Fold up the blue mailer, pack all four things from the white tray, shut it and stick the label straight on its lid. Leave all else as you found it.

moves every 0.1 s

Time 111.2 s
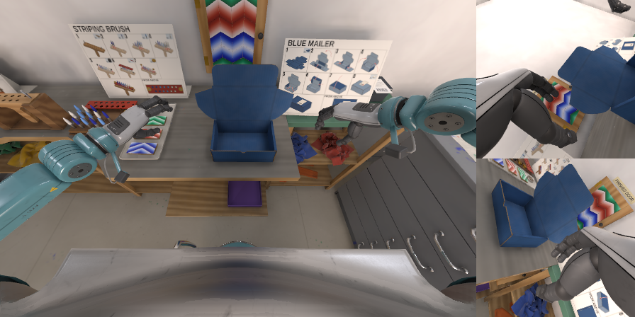C557 R568593330500598518435486575057t515511624i522582626m504582625e635548252 L444588339528561574442572462068t515495624i521412625m505412625e376580233 E500557

L464488480502484475500
L463488479503483473500
L474492486502487482500
L490497495501494493500
hold
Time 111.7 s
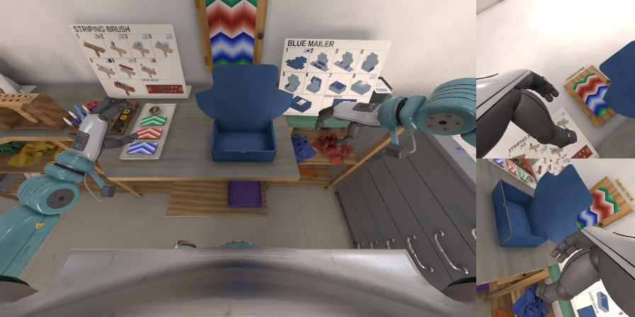C557 R568593330500598518436486575057t515511624i522582626m504582625e635548252 L428582330530547583484588456068t515495624i521412625m505412625e388590212 E500557

hold
hold
hold
L501498501501501499500
L502496501
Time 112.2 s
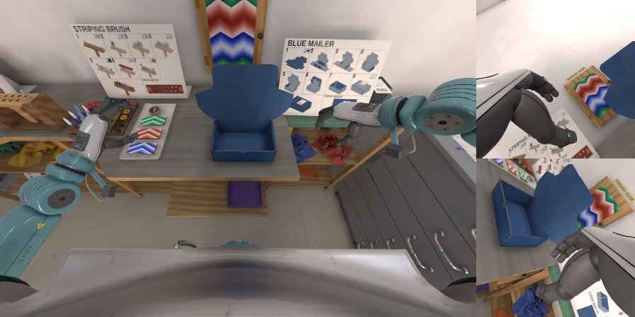C557 R568593330500598518435486575057t515511624i522582626m504582625e635548252 L429582330530546583484589456068t515495624i521412625m505412625e388590213 E500557

L504493502502501499500
L505491502504501498500
L505489503504502497500
L504487503504502497500e495498508
L504485504505501496500e495498509
